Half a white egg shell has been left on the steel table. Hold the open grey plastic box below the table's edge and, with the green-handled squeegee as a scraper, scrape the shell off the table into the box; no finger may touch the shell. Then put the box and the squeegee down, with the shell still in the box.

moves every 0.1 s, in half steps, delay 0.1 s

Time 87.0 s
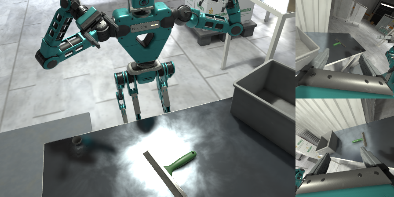C543 R456616465571544445431535437094e374652491 L566614520461533414408481534094e613664570

hold
L498504488
L494510471
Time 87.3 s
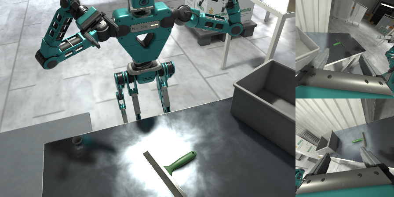C543 R456616465571544445431535437094e374652491 L565614519461533414408481534094e613664570

L491518447502502498500
L486524425501502496500
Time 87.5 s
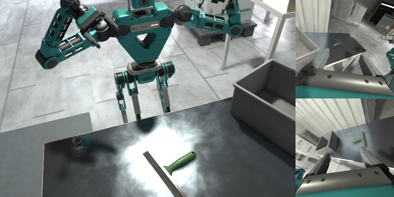C543 R456616465571544445430535437094e374652491 L564616513461534414408482535094e613665570

L484530413501502496500
L483534408501502496500
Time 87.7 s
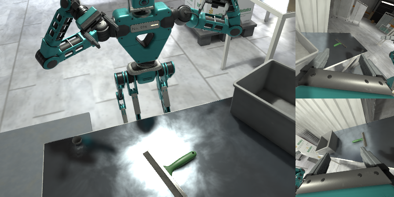C543 R456616465571544445430535437094e374652491 L562619504461535415408483536094e613665570

L482536406501502496500
L483538408501500496500e504486479
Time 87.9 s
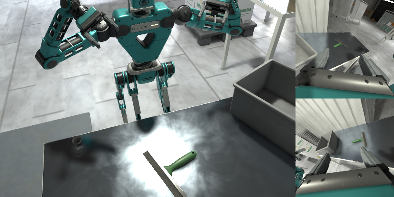C543 R456616465571544445430535437094e374652491 L560623493460537416408484536094e614662571

L481540408499500496500e496498452
L480542406499502496500e491514437
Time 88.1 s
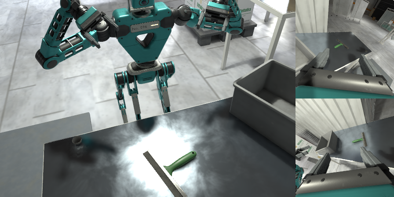C543 R456616465571544445430535437094e374652491 L558628483461538416408486536094e613662565

L481544408501502496500e483522426
L479548410501502496500
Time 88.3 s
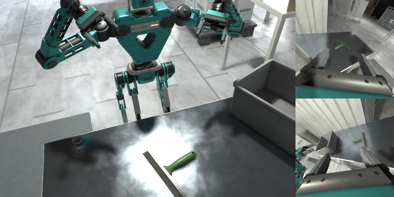C543 R456616465571544445430535437094e374652491 L556633473461539417408487537094e612664557

L478550413501502496500
L480552412501502496500
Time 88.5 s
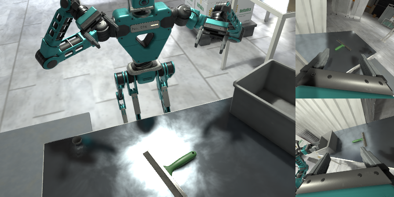C543 R456616465571544445430535437094e374652491 L554639463461540417408488538094e609668550

L480554414501502496500
L479558417501500496500
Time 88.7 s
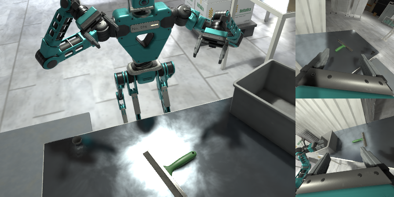C543 R456616465571544445430535437094e374652491 L551645453460541418409490539094e605671544

L477558417501500494500
L477560419501502494500
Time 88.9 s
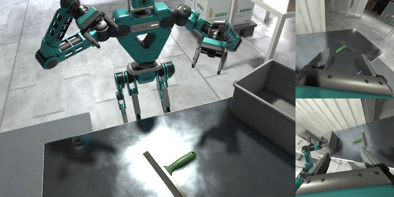C543 R456616465571544445430535437094e374652491 L549651444461543418408492539094e601673538

L477564421501502496500
L478566423501502496500
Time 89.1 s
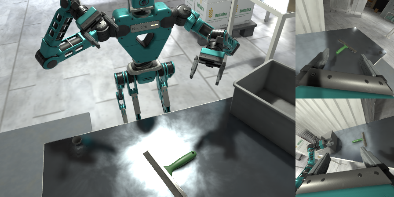C543 R456616465571544445430535437094e374652491 L546659435461544419409493540094e597676533

L476568425501502496500
L477570427501502496500
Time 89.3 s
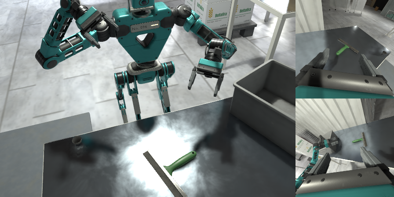C543 R456616465571544445430535437094e374652491 L544666427461545420409494541094e593678529

L477574429501502496500
L476576432501500496500
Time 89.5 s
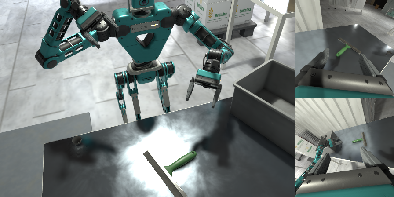C543 R456616465571544445430535437094e374652491 L541674419461546420409496542094e588680525

L476576434503500495500
L474578436503502493500
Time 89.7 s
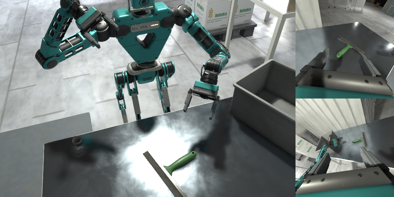C543 R456616465571544445430535437094e374652491 L538683412461548421409497542094e583681521

L476578442
L477576448501502496500
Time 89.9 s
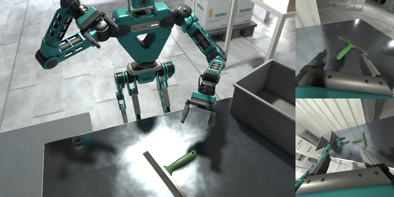C543 R456616465571544445430535437094e374652491 L535692405462549422410498543094e577682517

L483562457
L488544470502500498500
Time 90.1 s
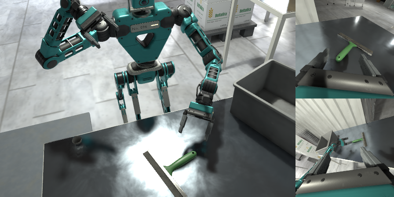C543 R456616465571544445430535437094e374652491 L533699401462550422410500544094e572682514

L494524483
L498508492
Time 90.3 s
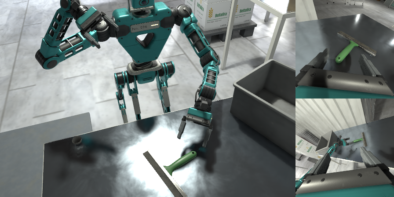C543 R456616465571544445430535437094e374652491 L532702398462550422410500544094e570682512

hold
hold
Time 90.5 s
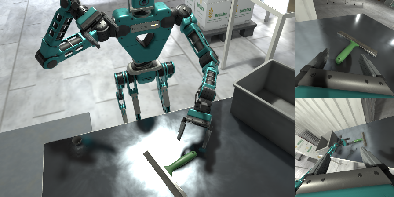C543 R456616465571544445430535437094e374652491 L532702398462550422410500544094e569681512

L500504500
L497520495
L493538487500498500500
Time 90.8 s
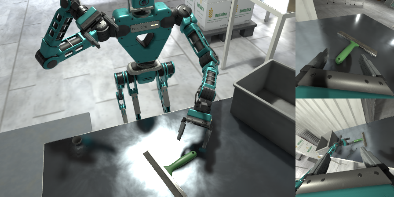C543 R456616465571544445430535437094e374652491 L532703398462550422410500544094e568682512

L489546478
L486546474500498500490
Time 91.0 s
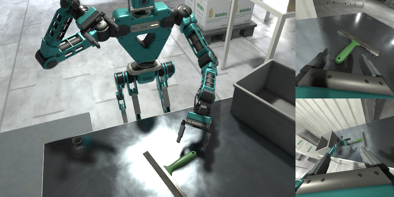C543 R456616465571544445430535437094e374652491 L531708396463550422410500543094e565682511

L486534474
L490522480500498500460
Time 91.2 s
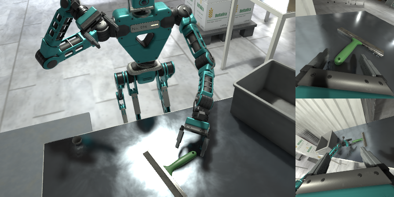C543 R456616465571544445430535437094e374652491 L530713393463550422410500543093e560681508

L493510487500498500460
L497502495500500500460
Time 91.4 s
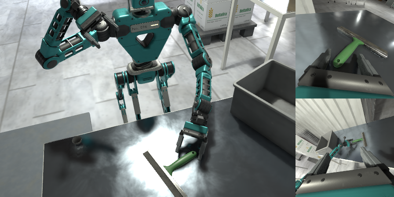C543 R456616465571544445430535437094e374652491 L529715391463550422409500542074e557680507

L500500498500500500460
L500500500500500500460
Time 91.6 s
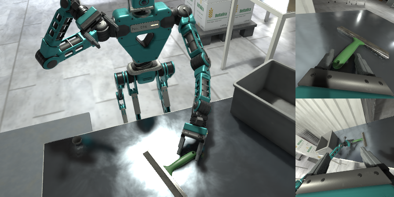C543 R456616465571544445430535437094e374652491 L528715391463550422409500542056e557680506

L500500500500500500460
L500502500500500500460
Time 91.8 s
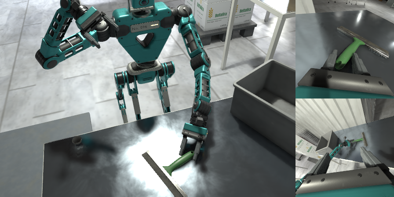C543 R456616465571544445431535437094e374652491 L528714391463550422409500542039e557680506

L502502500500500500465
hold
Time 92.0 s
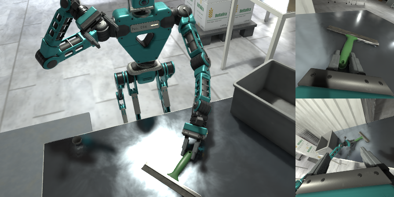C543 R456616465571544445431535437094e374652491 L528715391463550421409500542028e557680506

hold
L500492500
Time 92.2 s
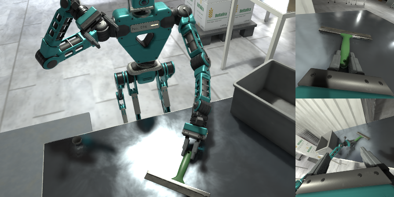C543 R456616465571544445430535437094e374652491 L528715391463550422409500542028e557680506

L500480500
L500464498
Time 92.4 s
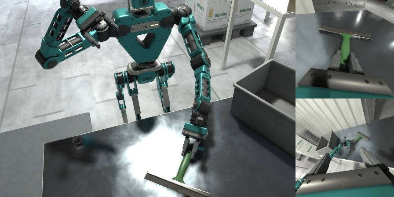C543 R456616465571544445430535437094e374652491 L529714391463550422409500542028e558679507

L500458500
L500458500
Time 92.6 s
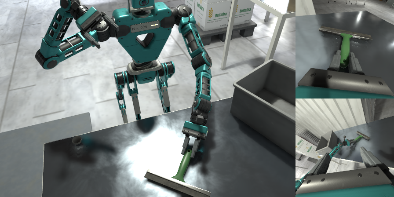C543 R456616465571544445431535437094e374652491 L529710391463551422409500542028e560678506

L500460500498500500500
L500468500
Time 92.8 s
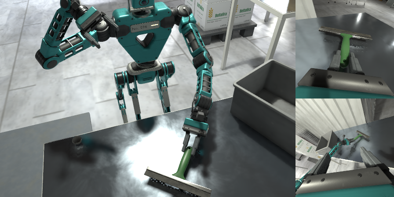C543 R456616465571544445431535437094e374652491 L529705391463550422409500542028e561677506

L500478500
L500488500
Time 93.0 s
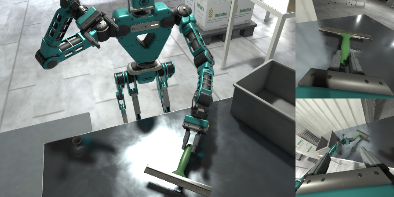C543 R456616465571544445431535437094e374652491 L529702391464550422409500542028e562676506

L500494500
hold
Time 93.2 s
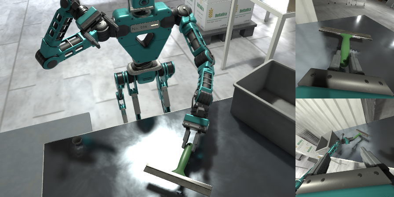C543 R456616465571544445431535437094e374652491 L529701391464550422409500542028e562676506

hold
R509508496496496503471 L500492508497504496500
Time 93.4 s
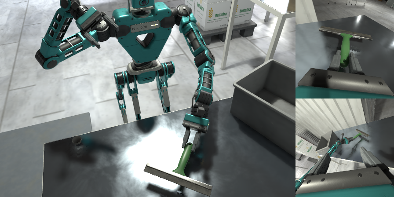C543 R456616465571544445431535437094e374652491 L529701391464550422409500542028e562676506

R518518490491492508500 L498482519496510491500
R529530484486488513500 L498474531495518485500
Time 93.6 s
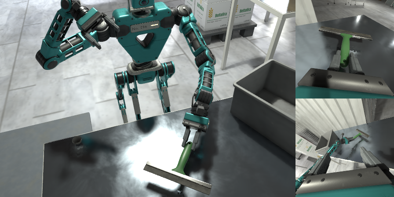C543 R458618464572544446431531434087e374653491 L528699393463551422411504545028e564676507

R538538478483484516500 L498468541494522481500
R544542475479482519500 L497466546493524477500
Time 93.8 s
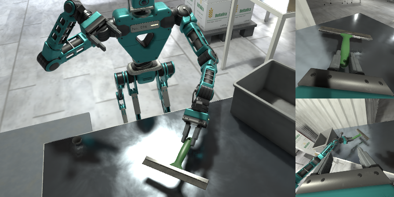C543 R462622462572545448434523428069e376655489 L528696397460552424416511553028e569676509

R546542474479480519500 L498462547493526477500
R546544474479480519500 L498460547493528477500
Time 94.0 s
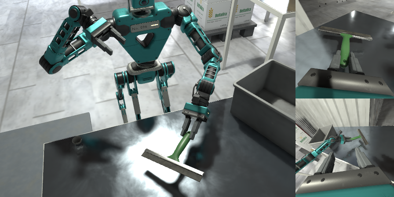C543 R467627459573547450439512422065e379658486 L528692403458554427423520560028e574676511

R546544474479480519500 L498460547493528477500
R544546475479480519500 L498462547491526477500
